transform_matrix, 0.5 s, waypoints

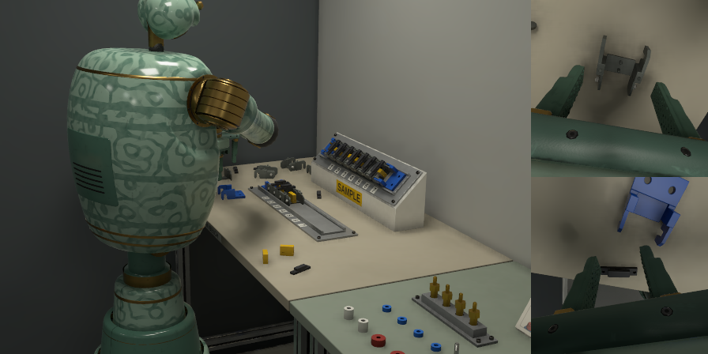R 385 169 67, 0 0 -100, 3 -100 0, 45. L 530 286 66, -2 2 -100, -88 47 2, 76. Base. Camera -1149 -1551 727, 69 67 -28, 70 -72 0
right matrix: 1.000 0.030 -0.002 0.385 0.030 -1.000 0.003 0.169 -0.002 -0.003 -1.000 0.067; gripper: 0.045
left matrix: -0.467 -0.884 -0.016 0.530 -0.884 0.466 0.015 0.286 -0.006 0.022 -1.000 0.066; gripper: 0.076
base: 0.000 0.000 0.000

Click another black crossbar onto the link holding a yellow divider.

right matrix: 0.981 -0.196 0.002 0.343 -0.196 -0.981 0.005 0.180 0.001 -0.006 -1.000 0.068
left matrix: -0.465 -0.885 -0.016 0.530 -0.885 0.465 0.016 0.286 -0.007 0.022 -1.000 0.066
